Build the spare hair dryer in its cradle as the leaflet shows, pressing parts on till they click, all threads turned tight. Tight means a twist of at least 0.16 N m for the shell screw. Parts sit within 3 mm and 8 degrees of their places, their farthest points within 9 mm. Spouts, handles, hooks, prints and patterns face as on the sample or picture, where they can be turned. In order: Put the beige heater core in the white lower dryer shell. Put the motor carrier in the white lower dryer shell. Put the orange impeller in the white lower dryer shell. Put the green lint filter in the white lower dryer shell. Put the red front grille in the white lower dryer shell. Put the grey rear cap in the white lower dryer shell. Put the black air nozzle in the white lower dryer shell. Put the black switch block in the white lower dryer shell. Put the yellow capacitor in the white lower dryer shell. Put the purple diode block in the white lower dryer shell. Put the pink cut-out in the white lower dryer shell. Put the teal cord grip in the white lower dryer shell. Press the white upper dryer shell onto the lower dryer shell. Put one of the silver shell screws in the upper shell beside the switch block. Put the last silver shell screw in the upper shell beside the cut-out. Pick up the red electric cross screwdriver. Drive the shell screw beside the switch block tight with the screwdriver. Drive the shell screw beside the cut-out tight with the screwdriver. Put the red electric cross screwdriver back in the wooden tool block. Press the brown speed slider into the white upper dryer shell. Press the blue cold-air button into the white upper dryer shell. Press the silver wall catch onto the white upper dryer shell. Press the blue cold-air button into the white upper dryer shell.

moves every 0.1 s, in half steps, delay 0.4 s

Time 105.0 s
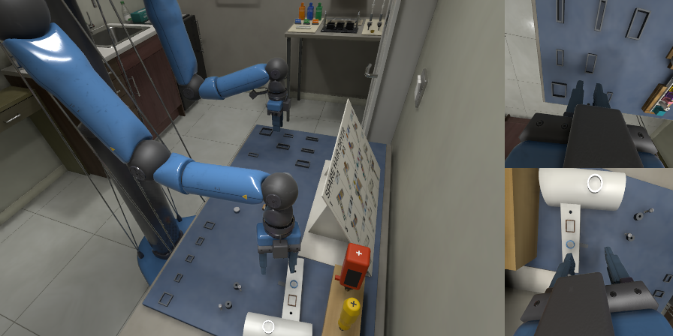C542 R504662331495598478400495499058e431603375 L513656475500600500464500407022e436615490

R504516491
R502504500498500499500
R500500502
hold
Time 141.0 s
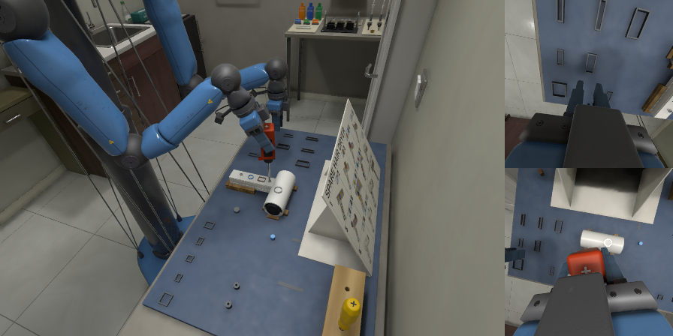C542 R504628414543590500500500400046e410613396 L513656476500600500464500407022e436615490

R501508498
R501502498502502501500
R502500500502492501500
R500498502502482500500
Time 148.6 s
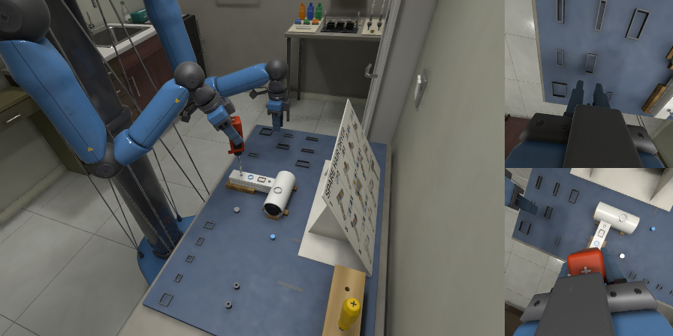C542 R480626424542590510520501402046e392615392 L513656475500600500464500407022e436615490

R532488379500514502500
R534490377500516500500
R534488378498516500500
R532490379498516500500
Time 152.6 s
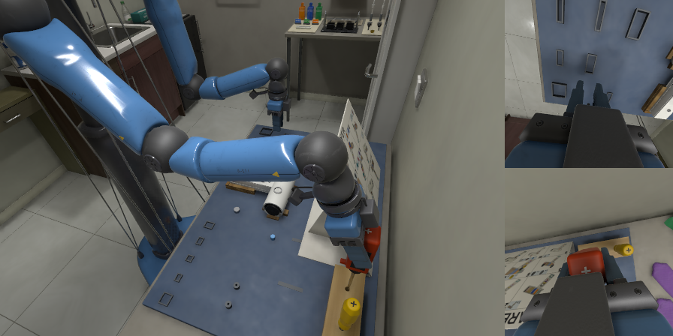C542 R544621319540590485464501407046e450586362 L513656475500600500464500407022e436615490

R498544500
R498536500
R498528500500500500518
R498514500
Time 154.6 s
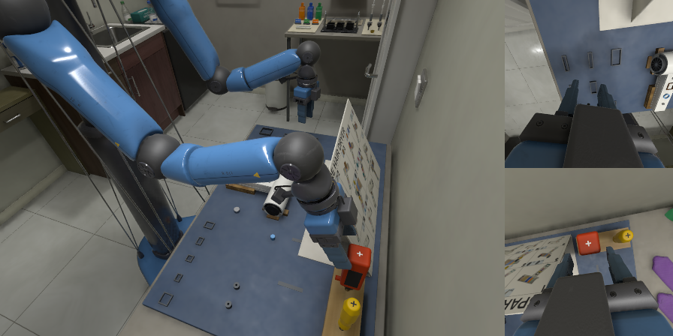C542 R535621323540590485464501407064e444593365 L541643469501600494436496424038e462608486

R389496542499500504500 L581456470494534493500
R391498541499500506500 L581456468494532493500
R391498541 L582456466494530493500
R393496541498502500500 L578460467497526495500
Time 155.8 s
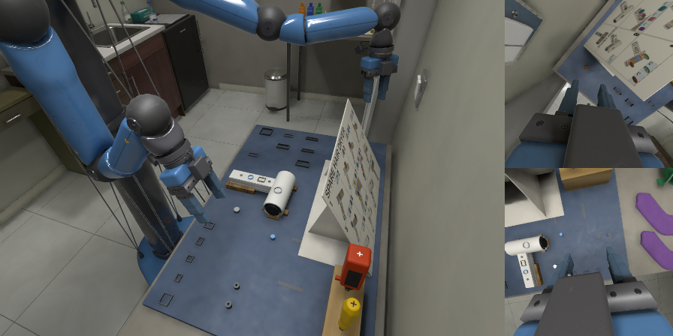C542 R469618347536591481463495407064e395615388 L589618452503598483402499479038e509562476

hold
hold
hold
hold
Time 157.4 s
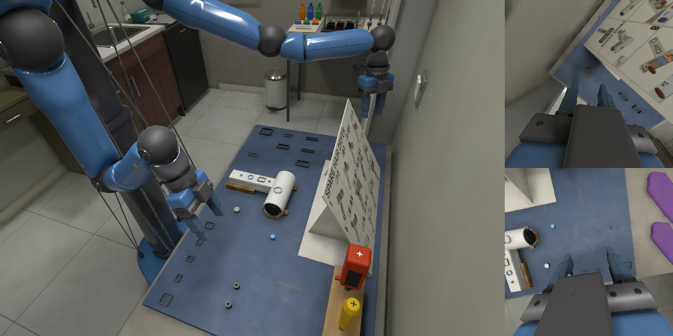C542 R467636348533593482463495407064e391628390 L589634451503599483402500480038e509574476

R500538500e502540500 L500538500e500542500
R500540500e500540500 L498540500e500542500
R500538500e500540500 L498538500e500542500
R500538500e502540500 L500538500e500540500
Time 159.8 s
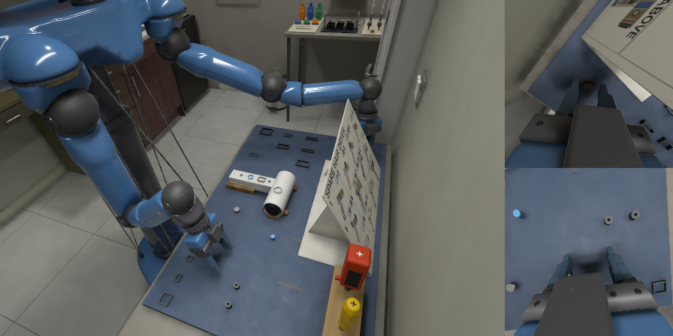C542 R467673348533593482463495407064e393668389 L589673451504599483403500478038e509614476

L500500500
hold
hold
hold
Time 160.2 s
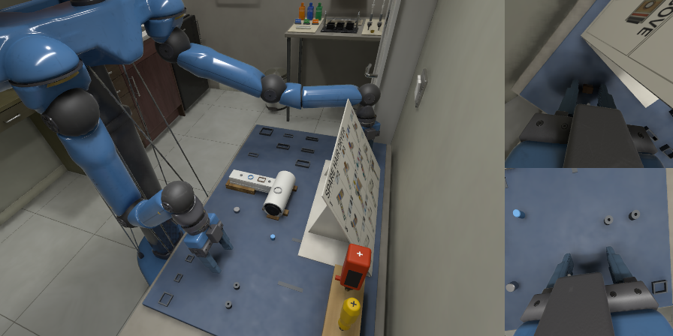C542 R467673348533593482463495407064e393668389 L589677451504599483403500476038e509615476

hold
hold
hold
R498498500 L500498500
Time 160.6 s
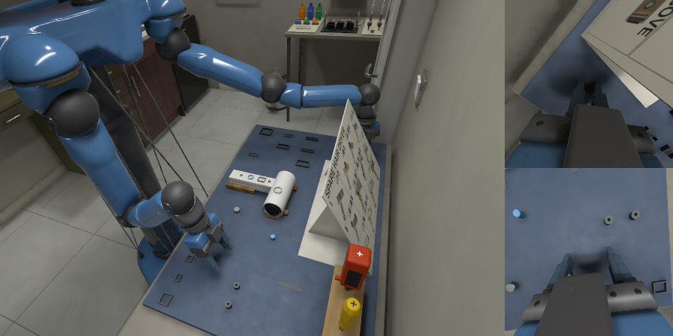C542 R467673348533593482463495407064e393668389 L589677451504599483403500476019e509615476

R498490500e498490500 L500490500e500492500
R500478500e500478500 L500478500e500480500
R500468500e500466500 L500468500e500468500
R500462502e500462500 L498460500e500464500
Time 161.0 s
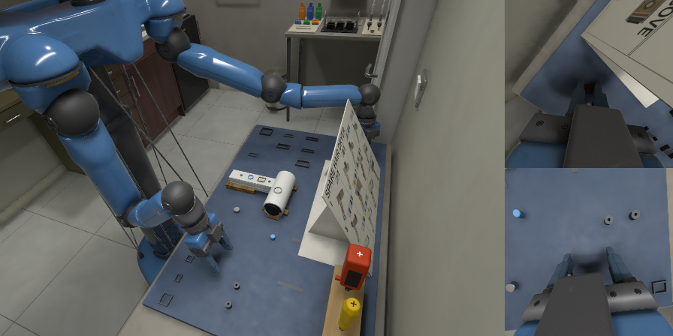C542 R467673348533593482463495407064e393668389 L589677451504599483403500476019e509615476

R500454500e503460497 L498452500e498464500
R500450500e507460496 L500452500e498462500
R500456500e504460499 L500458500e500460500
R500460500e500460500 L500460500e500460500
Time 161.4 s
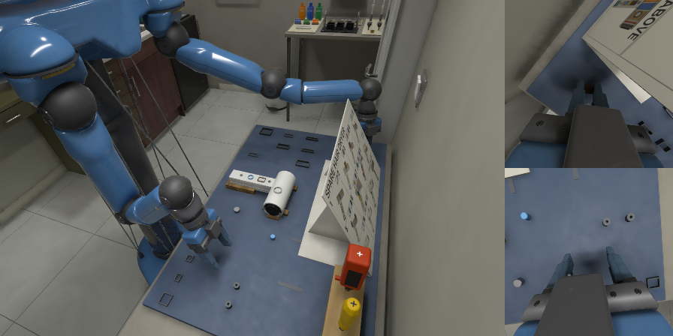C542 R467667348533593482463495407064e393664389 L589671451504599483403500476019e509611476

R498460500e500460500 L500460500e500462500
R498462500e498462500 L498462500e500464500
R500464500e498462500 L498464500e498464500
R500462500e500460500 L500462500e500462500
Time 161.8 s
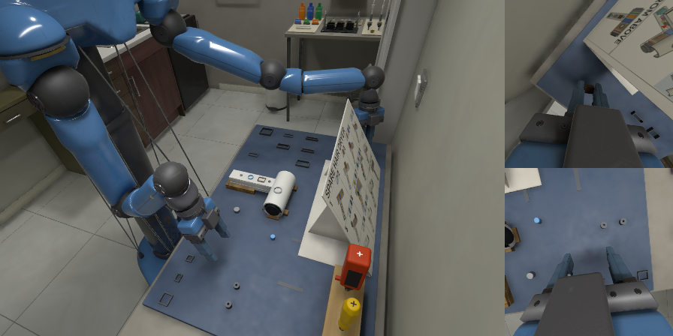C542 R467657348533593482463495407064e394655388 L589661451504599483403500476019e508602476

R500462500e500460500 L500460500e500460500
R500460500e500460500 L500460500e500462500
R500462500e498460500 L500462500e500462500
R500462500e500460500 L500462500e500462500
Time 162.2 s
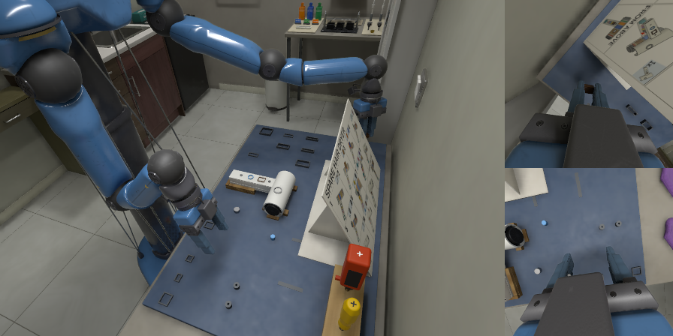C542 R467649348533593482463495407064e394646389 L589652451504599483403500476019e508594476

R498460500e500460500 L500460500e500462500
R500460500e500460500 L500460500e500462500
R500462500e498460500 L498462500e500462500
R500462500e498460500 L498462500e498462500
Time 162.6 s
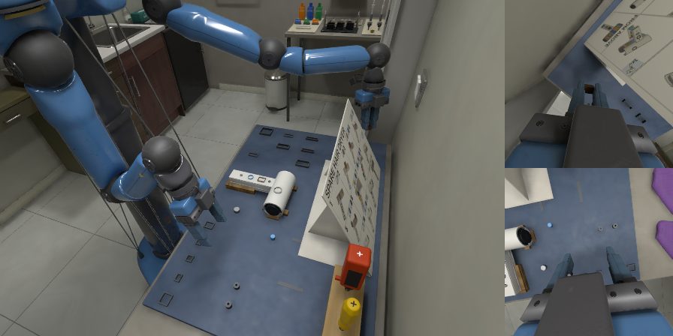C542 R467640348533593482463495407064e394637388 L589644451504599483403500476019e508585476

R498460500e500460500 L500460500e500462500
R498462500e500462500 L500460500e500462500
R500462500e500462500 L500462500e500462500
R500468500e497462503 L500468500e500462500
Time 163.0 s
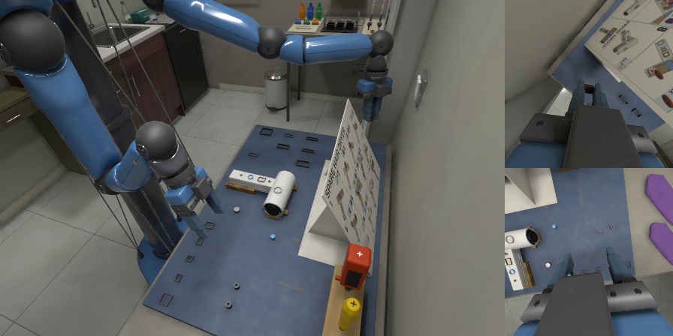C542 R467631348533593482463495407064e394628389 L589635451504599483403500476019e508576476

R500478500e491464504 L500476500e500464500
R500488500e493478504 L500488500e500480500
Re498494500 L500496500
hold
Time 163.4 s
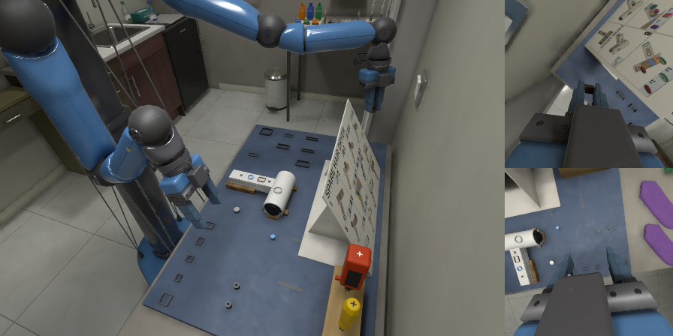C542 R467623348533593482463495407064e394620389 L589626451504599483403500476019e508567476

hold
hold
hold
R510512506501498504468 L480504511500504500500
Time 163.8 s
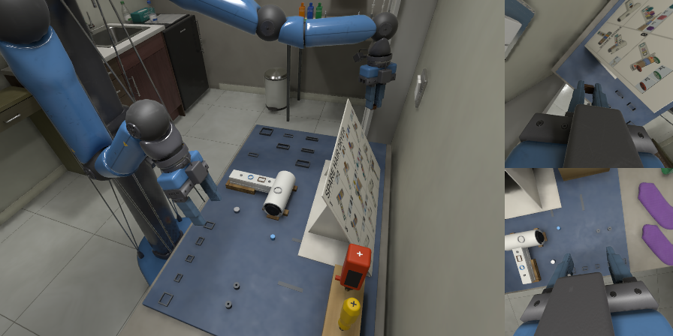C542 R467621348533593482463495407064e392615389 L589624451504599483403500476019e509562476

R524530513502494508500 L458510523500506500500
R538548522503492512500 L437518536500510500500
R547562526503490514500 L421524546500512500500
R555570530506488517500 L407530547500514500500
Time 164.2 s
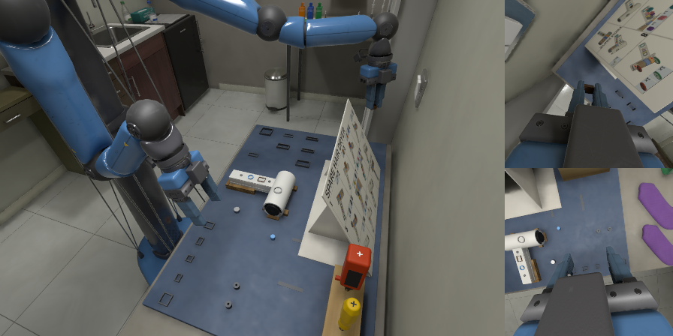C542 R467621348532593483463495407064e392615389 L589624451504599483403500477019e509562476

R559576533506488517500 L397530544500516502500
R561580532508486517500 L393534532500518502500
R561580532508486517500 L388536515500520502500
R561580532508488517500 L389538492500520500500
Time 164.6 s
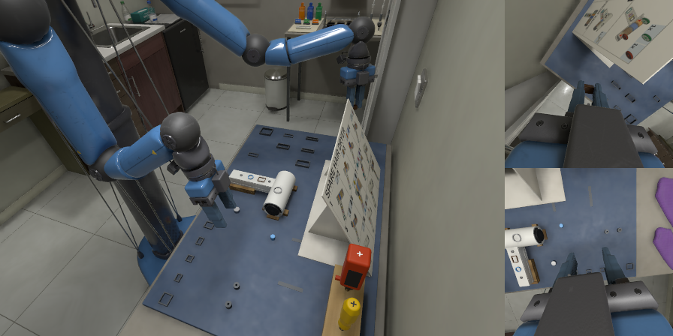C542 R476633353524596487470494405043e396615388 L574629460504598483401501484019e496583481

R561580532508488515500 L392538471500520498500
R552574527507488513500 L399536450500520500500
R538566520507490513500 L406534434501518504500
R526552512506492507500 L414532424501518504500
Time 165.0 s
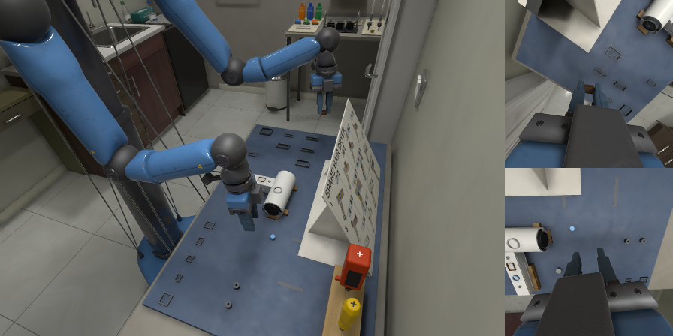C542 R490651361511599494480496402032e407613385 L550636465501599483400501498019e476601485

R514538507502496501500 L420530419500518502500
R505520503 L422528416499516502500
L420528417499514502500
L420530417498516500500
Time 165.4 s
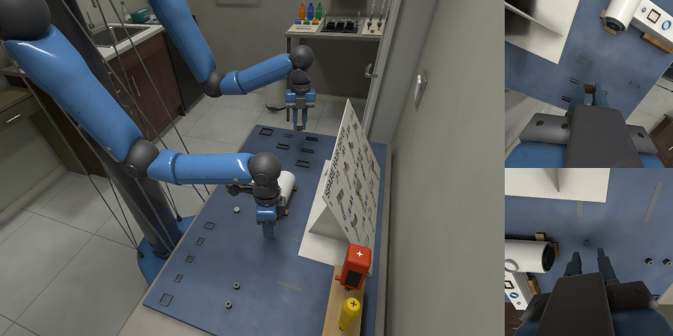C542 R500667366500600500489500401032e421609384 L528644452499599483401501513019e458610484

L422530418498516500500
R500500500 L432534424498514500500
L443538436498512500500
L460536456498508500500
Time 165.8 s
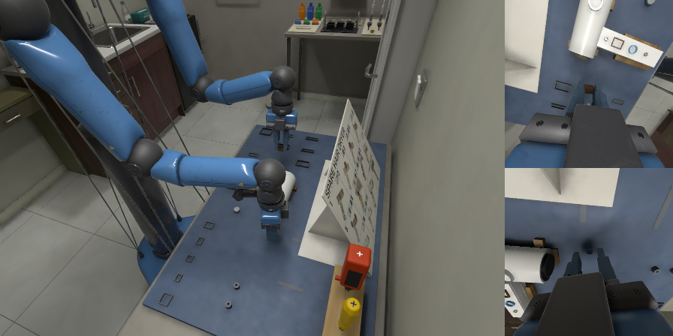C542 R502671367500600500490500401032e424608383 L511651434496599484403500525019e447612481

L480532478498504500500
L492522492
hold
hold
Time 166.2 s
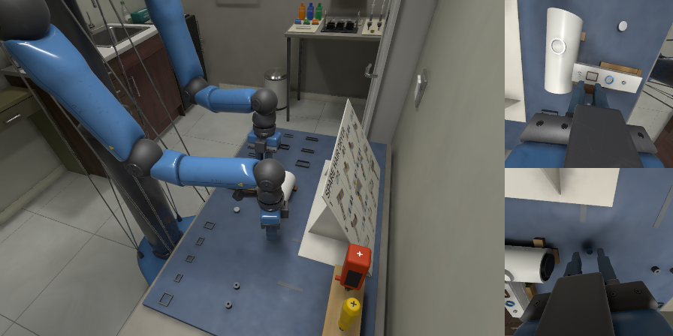C542 R502671367500600500490500401032e423608383 L497659418494599484406500535019e441613480

hold
hold
hold
hold
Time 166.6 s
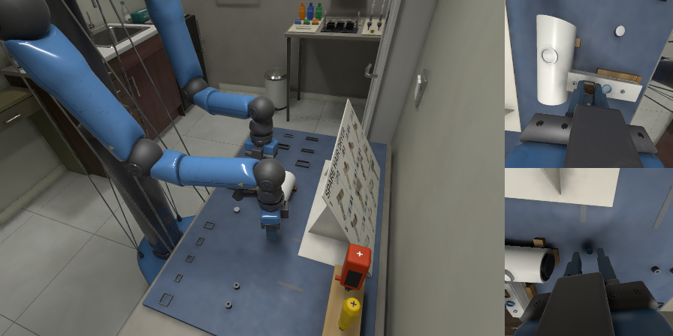C542 R502671367500600500490500401032e423608383 L495663416494598484407500536019e440613480

hold
hold
R500500500
hold
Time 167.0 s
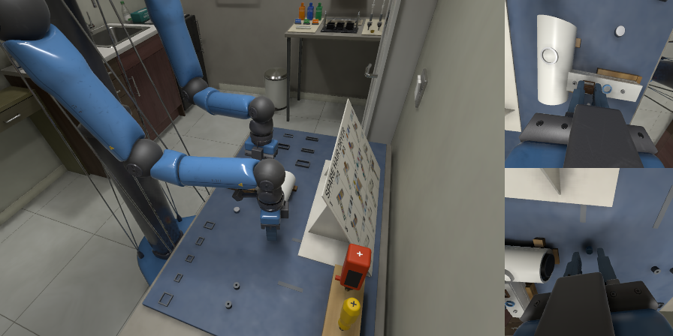C542 R502671367500600500490500401032e423608383 L495663416494598484407500536019e440613480

hold
R500500500 L500502500500502500500
L500506498500504500500
L500508498
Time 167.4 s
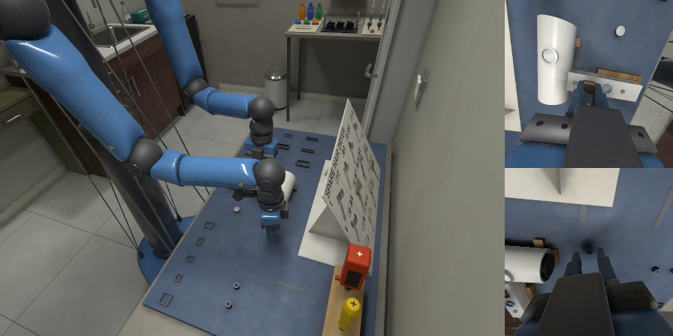C542 R502671367500600500490500401032e423608383 L495663416494598484407500536019e440613480

L500508500
L500508500
L500508500
hold
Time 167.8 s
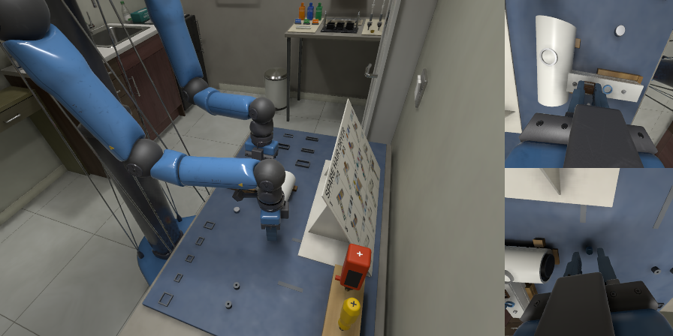C542 R502672367500600500490500401032e423608383 L495664416493598484407500537019e440613480

hold
hold
L500512500
L500516500
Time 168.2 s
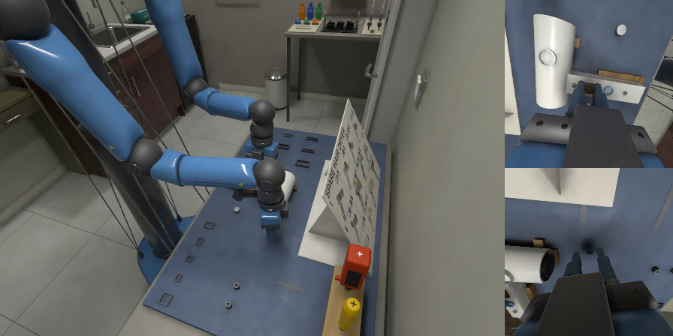C542 R502671367500600500490500401032e423608383 L495665416493598484407500537019e441613480

L500522502
L500528502
L500530502
L500528500
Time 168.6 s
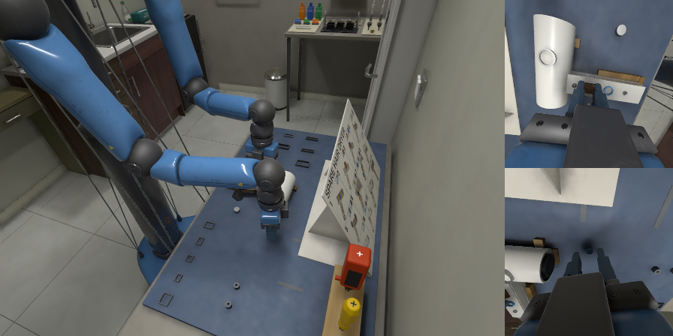C542 R501671367500600500490500401032e423608383 L495665416493598483407500537019e441613480

hold
hold
L500514500
L500504500
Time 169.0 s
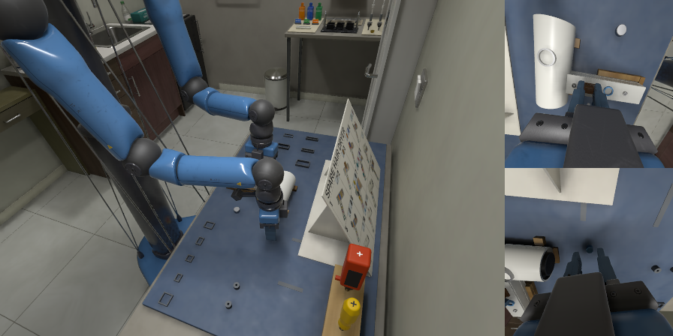C542 R501671367500600500490500401032e423608383 L495665416494598483407501537019e441613480

L500498500
L500494500
hold
hold
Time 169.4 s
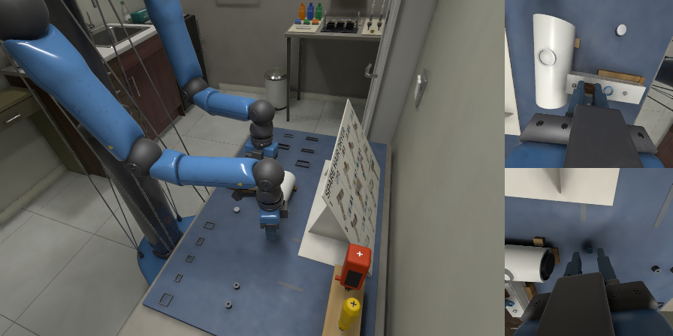C542 R501671367500600500490500401032e423608383 L495665416494598483407500537019e441613480

hold
L500496500
hold
hold
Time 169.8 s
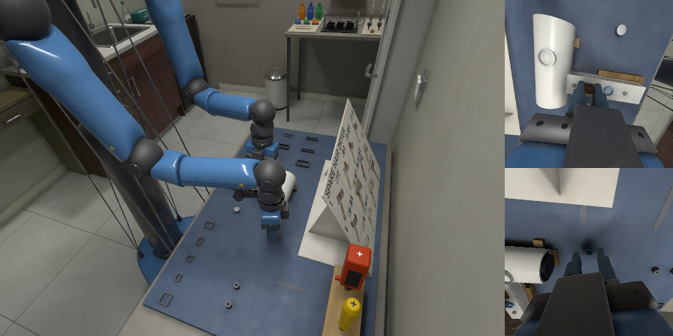C542 R502672367500600500490500401032e423608383 L495665416493598484407499537019e441614479

R500512500 L500500500
R500522498 L500504500
R498522499
R500518500
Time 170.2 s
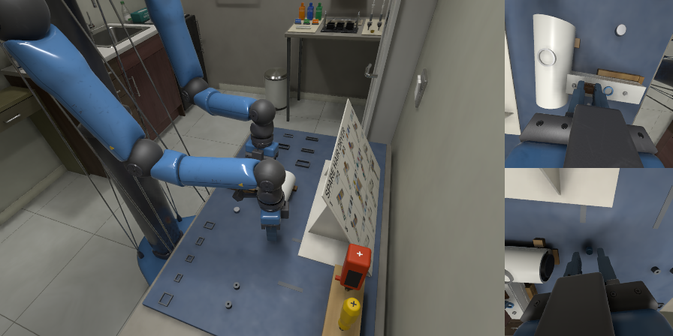C542 R502672367500600500490500401032e423608383 L495665416493598484407499537019e441613480

R500512500
R502506500500500500474 L500500500500500500511
R500502500
hold
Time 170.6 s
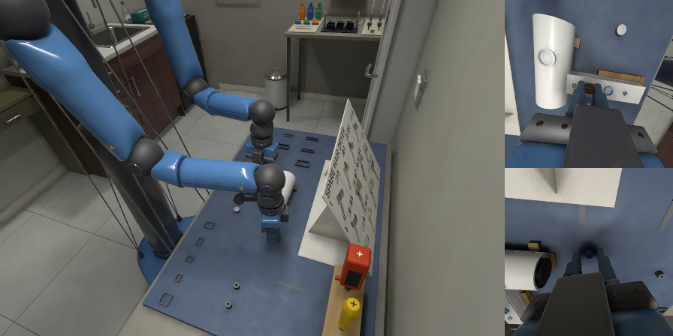C542 R501676366500600500490500401032e424608383 L495665416493598484407500537019e441613480

hold
hold
hold
R500496498 L500498502
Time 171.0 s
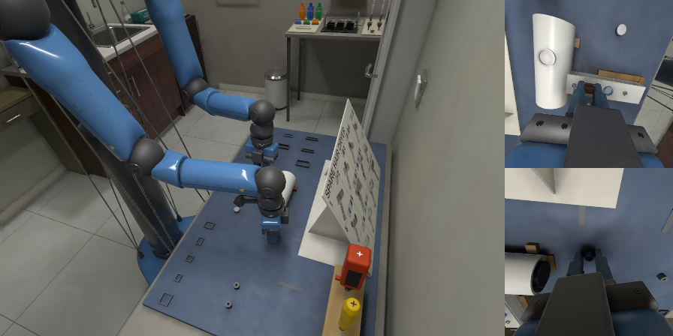C542 R502677366500600500490500401018e424608383 L495665416493598484407500537019e440613480

R492480494500502500500 L502482508502500500500
R481462490500504500500 L505468519
R458460498500512500500 L515466552504500499500
R441464519500518500500 L523472587507500496500
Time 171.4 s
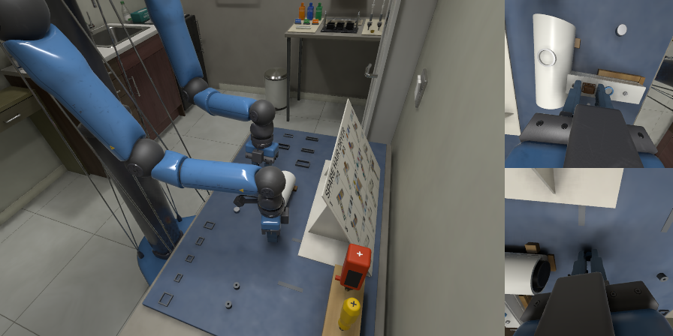C542 R502677366500600500490500401012e424608383 L495665416493598484407500537030e440613480

R452470563500516500500 L529478604509500496500
R472472604500514502500 L533482609510500498500
R484476621500512502500 L535484609510500498500
R489478624500510502500 L535486609509500496500
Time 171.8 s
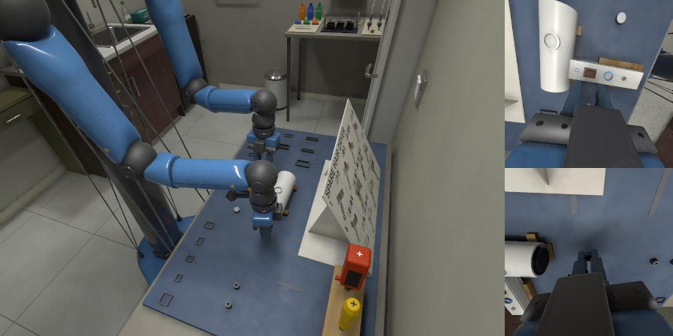C542 R495670365500600500483500401012e419610384 L498659424494599486407500537030e440614481

R489478624502510501500 L535486609509500496500
R491480622502512500500 L532486605510500498500
R491488613502512500500 L527494594510500498500
R493496598502510500500 L523506579507500496500
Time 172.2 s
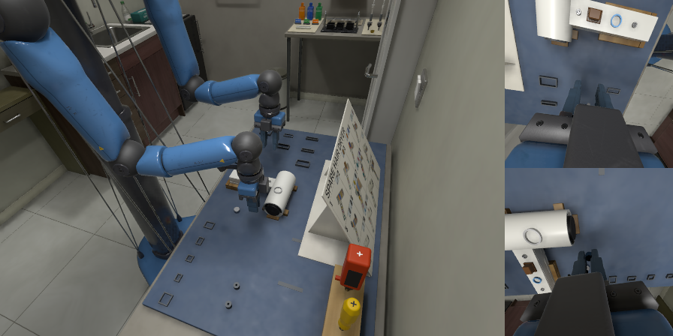C542 R489663388500600499473500404012e410613389 L505655448497600492407500537030e437614487

R496512567502506500500 L517518552505500497500
R498522535502504500500 L509522527
R499516515 L502514510
hold
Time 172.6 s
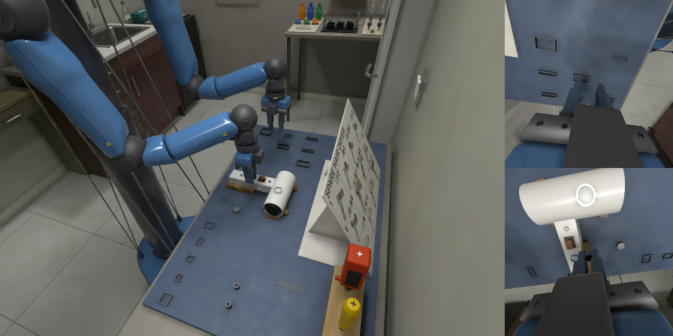C542 R487660413500600500465500406012e409613395 L511653470499600498407500537030e437615489

L500500498
hold
hold
hold
